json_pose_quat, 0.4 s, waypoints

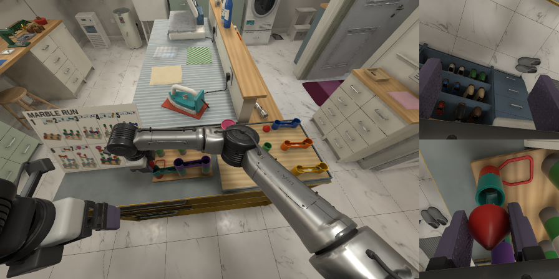R 498 141 151, 0 0 -100, 98 -21 0, 40. L 299 205 339, 0 0 -100, 0 -100 0, 94. Base. Head -18 57. Camera 226 -21 655, 51 -17 -84, -31 -95 0
{"right": {"position": [0.498, 0.141, 0.151], "rotation": [0.000, -0.778, -0.628, 0.001], "gripper": 0.040}, "left": {"position": [0.299, 0.205, 0.339], "rotation": [0.000, -1.000, 0.000, 0.001], "gripper": 0.094}, "base": [0.000, 0.000, 0.000], "head": [-0.313, 1.003]}

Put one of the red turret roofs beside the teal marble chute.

{"right": {"position": [0.499, 0.141, 0.145], "rotation": [0.000, -0.778, -0.628, 0.000], "gripper": 0.031}, "left": {"position": [0.300, 0.205, 0.339]}}
